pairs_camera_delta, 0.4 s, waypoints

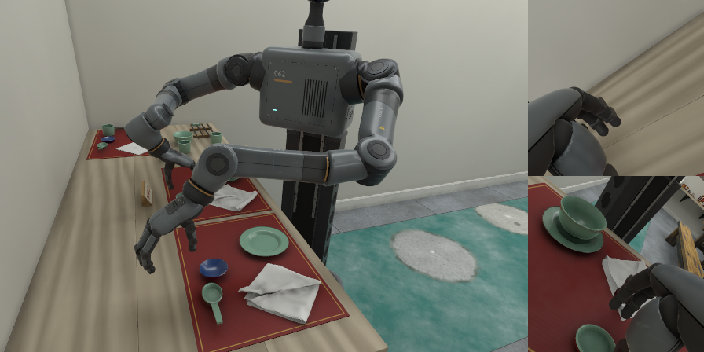R -263 26 1047, -5 90 42, 94 -10 32, 54, tips 17 11 124, 27 81 125, 6 82 125, -16 82 121. L -197 159 684, -5 90 43, 87 -17 46, 76, tips 17 0 124, 28 -93 125, 6 -94 125, -17 -93 121. Base. Camera 1319, 5 -91 -42

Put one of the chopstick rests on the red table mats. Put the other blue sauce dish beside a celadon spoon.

R: position x=+2 y=-32 z=-14 rotation rx=+0.2 ry=+0.1 rz=-0.1 grip=+17 thumb thumb_x=+0 thumb_y=-8 thumb_z=-1 index index_x=+1 index_y=+9 index_z=+0 middle middle_x=+0 middle_y=+9 middle_z=+0 ring ring_x=-1 ring_y=+9 ring_z=+0 | L: position x=+0 y=+0 z=+0 grip=+5 thumb thumb_x=+0 thumb_y=+3 thumb_z=+0 index index_x=+0 index_y=-2 index_z=+0 middle middle_x=+0 middle_y=-3 middle_z=+0 ring ring_x=+0 ring_y=-2 ring_z=+0 | base forward=+0 left=+0 turn_left=+0.0
